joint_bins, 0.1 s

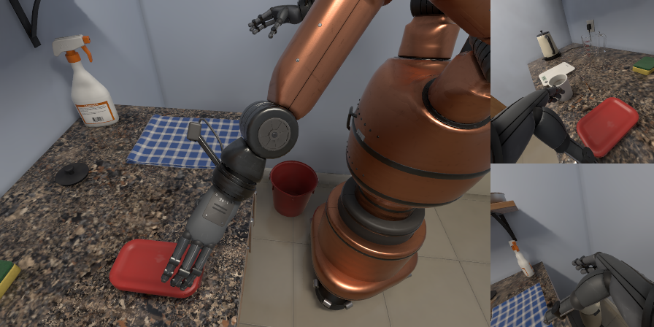R joints -41 33 -31 138 21 -51 63, 509 -82 257, 68 55 -48, 62 -79 -2, 81, tips 13 -10 103, 18 89 104, 3 90 105, -11 90 102. L joints 4 50 -43 86 165 -1 -96, 577 514 137, 49 -12 -86, -13 -99 7, 81, tips 13 31 89, 18 -110 90, 3 -111 91, -11 -111 88. Torso joints 254. Camera 452 728 521, 9 -71 -70, -99 -12 -1

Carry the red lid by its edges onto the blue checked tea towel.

127 127 128 128 128 128 128 255 128 128 128 128 128 128 128 128 128 128 128 128 137 140 139 101 102 105 155 255 128 128 128 128 128 128 128 128 128 128 128 128 128
